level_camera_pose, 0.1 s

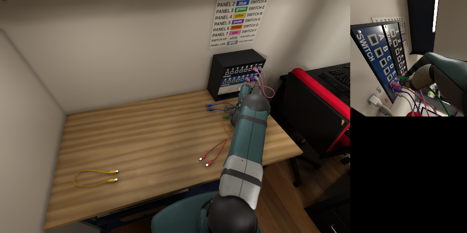R 418 600 780, 44 7 89, -5 -99 11, 0, tips 16 35 125, 16 57 125, 7 45 63. Base. Head -15 49. Camera 1562, 0 75 66, 100 0 0
R605650445544507589495401511000t500500500i500500500m500500500 B500500500 E500500

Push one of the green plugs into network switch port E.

R604651448544505590494401509000t501514496i502487495m500500501
